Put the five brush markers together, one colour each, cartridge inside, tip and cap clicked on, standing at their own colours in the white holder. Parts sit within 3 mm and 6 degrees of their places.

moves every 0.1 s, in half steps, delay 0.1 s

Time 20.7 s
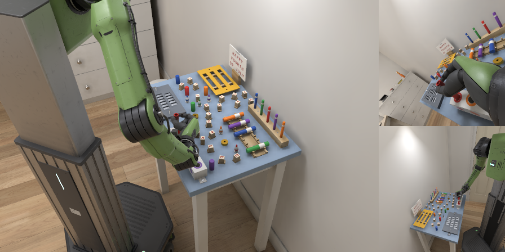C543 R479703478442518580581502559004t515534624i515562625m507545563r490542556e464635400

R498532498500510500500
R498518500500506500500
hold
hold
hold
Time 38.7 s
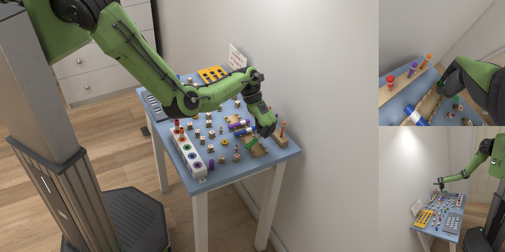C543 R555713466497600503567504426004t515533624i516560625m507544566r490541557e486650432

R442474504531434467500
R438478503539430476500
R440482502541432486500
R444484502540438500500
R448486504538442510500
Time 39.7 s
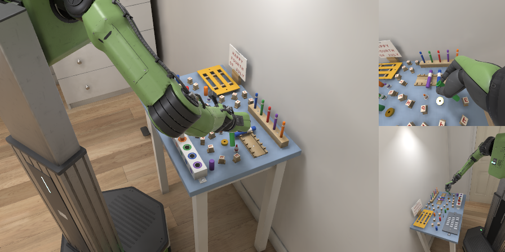C543 R527703468475577559596513523004t515533624i516560625m507544563r490542556e487615386

R417488479551468516500
R403486470555476514500
R393486466558484512500
R391488464554492510500
R397492468546500508500
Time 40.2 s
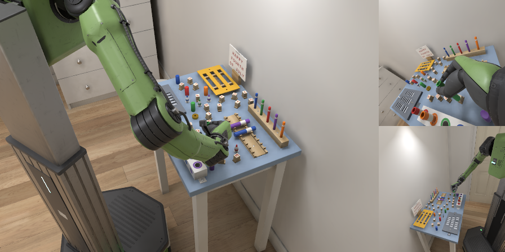C543 R504699462449541576585509552004t515533624i516560625m507544563r490542556e475623382

R421496477532504505500
R458502488516506503500
R488506496
R502506500500502500500
R502504500500502500500
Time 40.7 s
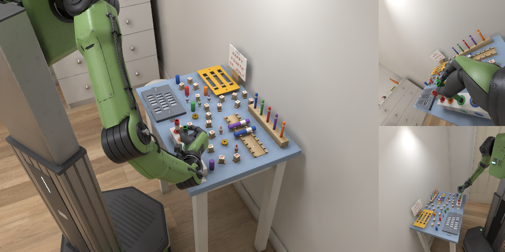C543 R488698457450520585586501551004t515533624i516560625m507544563r490542556e459631381

hold
hold
hold
hold
R500506502500502502500
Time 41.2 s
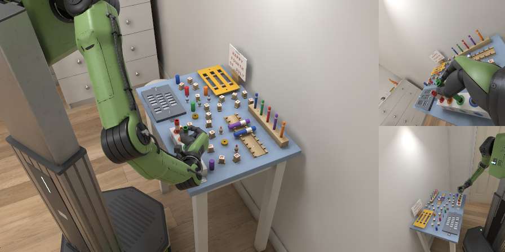C543 R488699457451519585587500550004t515533624i516560625m507544563r490542556e459632381

R500510502500506502500
R500510502500506502500
R500508502
R500510500500504500500
R498512500500506500500
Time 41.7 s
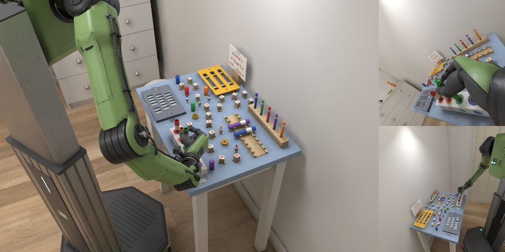C543 R488700457454519587588502547004t515533624i516560625m507544563r490542556e457633382

R498508500
hold
R500500500
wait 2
R500492502500496500500
R500484502500494500500
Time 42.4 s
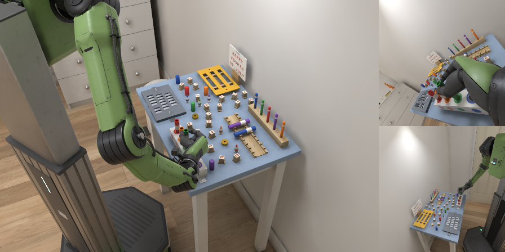C543 R488702457456519588589502545004t515533624i516560625m507544563r490542556e456635383

R502484500500492500500
R502488500500494500500
R500490500
R498494500500498500500t503514496m500501500r500501500
hold
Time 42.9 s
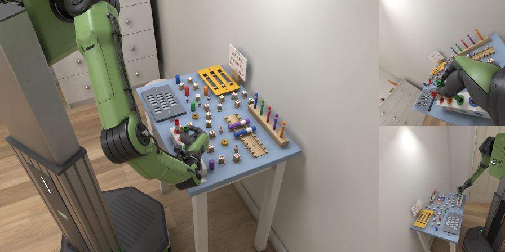C543 R489699457452519585587502549004t515533624i516560625m507544563r490542556e459632381

R500500500
hold
hold
hold
R498504498500500496500
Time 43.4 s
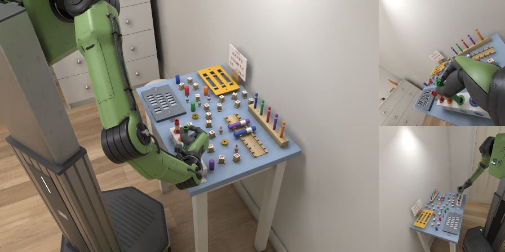C543 R488699457451519585587502549005t517533624i516560625m507545563r490543556e459632381

R498506496500502492500
R498506498t500514496
R500504500
R500504500500502500500
R500506500500502500500
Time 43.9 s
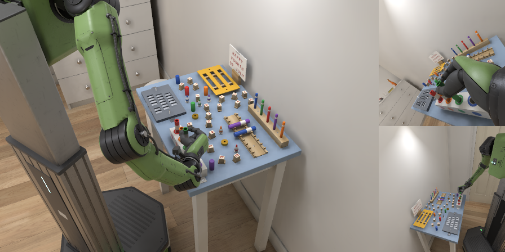C543 R488700456453520586587499548005t516533624i516560625m507545563r490543556e458633382

R500508500500504500500
R500510500500504500500
hold
hold
R500504498
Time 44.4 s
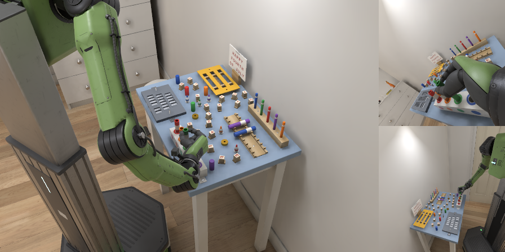C543 R488701457455520587589498546005t516533624i516560625m507545563r490543556e456634383

hold
R500502498
R500494498498498500500
R500488500498494500500
R502484500500494500500
R502486500500494500500
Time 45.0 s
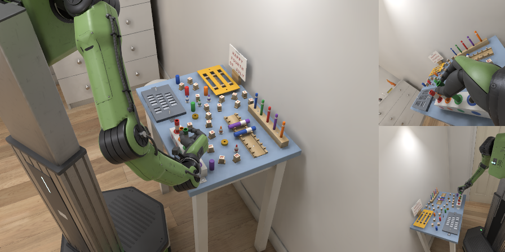C543 R488701456454521586588499548005t516533624i516560625m507545563r490543556e457633382

R500490500500496500500
hold
hold
R500498500
hold
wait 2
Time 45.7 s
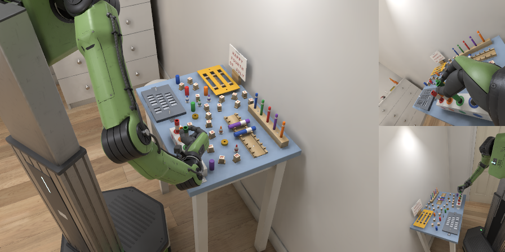C543 R488698456451520585586498551005t516533624i516560625m507545563r490543556e459632381

R500506502500504502500
R500510504502506504500
R498510504502506504500
R498506502
R500506500500502500500
R500506500
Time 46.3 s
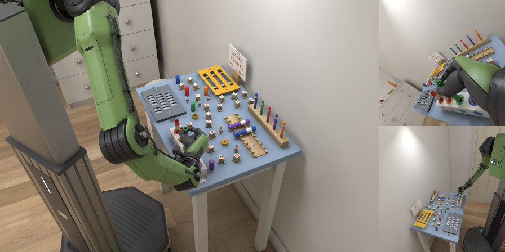C543 R488700457453519587588500547005t516533624i516560625m507545563r490543556e457634382

R500508500500504500500
R500510500500504500500
hold
hold
hold
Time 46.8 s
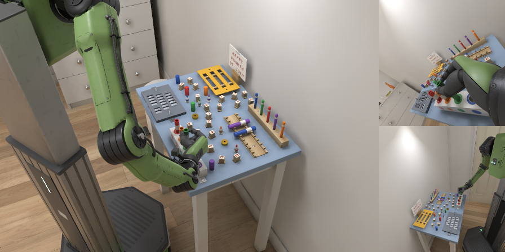C543 R488702457456519588589500545005t516533624i516560625m507545563r490543556e456635383

R498520500498508500500
R496538500498514500500
R496540500500516500500
R498530500500512500500
R500518500
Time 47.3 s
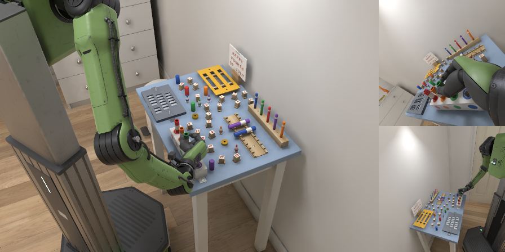C543 R488708457462519591592500538005t516533624i516560625m507545563r490543556e452640386

hold
hold
hold
Rt500507498i501492498
R500496500t501500500i500499500
R500494500500498500500t500498500i500501500
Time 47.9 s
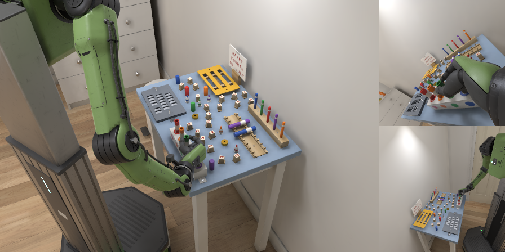C543 R488710457465519592593500536005t516533624i515560626m507545563r490543556e451641388

R502490502498496500500t500497500i500502500
R508474506494492504500t500497500i500504500
R519462515488486510500t500493500i500508500m500500502r500499502
R545474538473492515500t500495500m500501504r500498506
R568494555461506516500m500499506r500497507
